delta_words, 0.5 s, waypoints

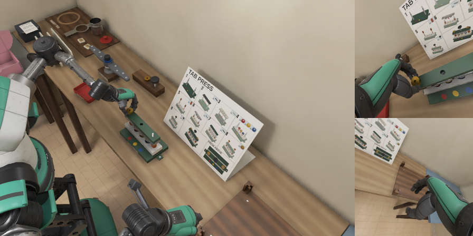R 11 806 277, 1 100 0, 91 -1 41, 50, tips 15 14 124, 24 79 126, 7 79 126, -10 40 66, -21 39 59. L -203 918 818, 1 100 1, -64 1 -76, 20, tips 15 -28 124, 23 -63 126, 5 -63 125, -10 -43 56, -22 -42 51. Base. Camera 1064, 0 77 64, 100 0 0

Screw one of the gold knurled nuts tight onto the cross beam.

R right 1 tipaway 0 open 1t500500500i500500500m500500500r500500500l500500500 L down 2 near 2 cw 50 tipleft 1 close 14t502480494i498515495m501505497r500500500l501501501 B500500500
